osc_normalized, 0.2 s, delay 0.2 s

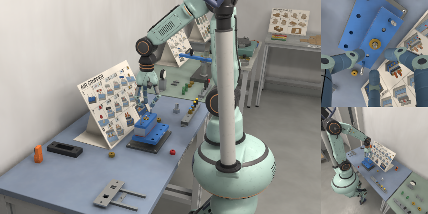R 298 -6 176, -1 0 -100, 100 -1 -1, 35, tips 0 -25 146, 22 12 147, -22 12 146. Base. Camera -201 1256 768, 30 -86 -41, -94 -34 3

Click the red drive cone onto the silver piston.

[0.000, 0.000, 0.000, 0.000, 0.000, 0.000, 0.52, 0.000, 0.000, 0.000, 0.000, 0.000, 0.000, 0.000, 0.000, 0.000, -0.182, -0.140, 0.000]
